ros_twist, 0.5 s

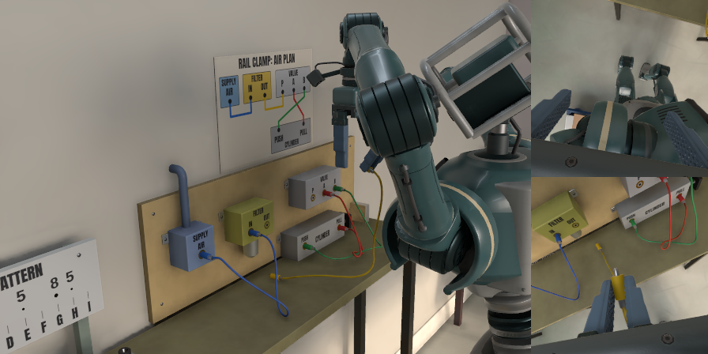R 359 -106 344, 59 -6 -81, -22 -97 -9, 14. L 200 208 455, 0 0 -100, 0 -100 0, 110. Base. Camera -281 1034 677, 62 -73 -27, -77 -64 -3

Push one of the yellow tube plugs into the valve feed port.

right_twist: {linear: {x: 0.056, y: -0.062, z: 0.001}, angular: {x: -0.15, y: 0.00, z: 0.39}}
right_gripper: {position: 0.000}
left_twist: {linear: {x: 0.000, y: 0.000, z: 0.000}, angular: {x: 0.00, y: 0.00, z: 0.00}}
left_gripper: {position: 0.110}
cmd_vel: {linear: {x: 0.000, y: 0.000}, angular: {z: 0.000}}
